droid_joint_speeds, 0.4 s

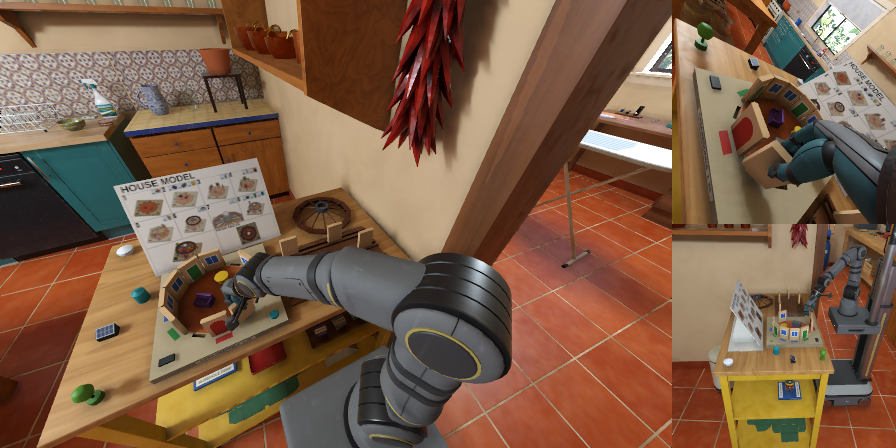R joints -55 -10 -23 131 -7 20 4, 382 210 95, 2 1 -100, 84 54 2, 7, tips 13 31 106, 19 51 106, 4 51 106. Torso joints 473. Base. Camera 15 123 613, 68 -33 -65, -43 -90 0

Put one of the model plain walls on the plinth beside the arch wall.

[-0.05, 0.07, -0.06, -0.08, 0.10, 0.06, -0.11, 1.00, 0.000, 0.000, 0.000, 0.000, 0.000, 0.000, 0.000, 0.000, 0.000, 0.000, 0.000, 0.000, 0.000]
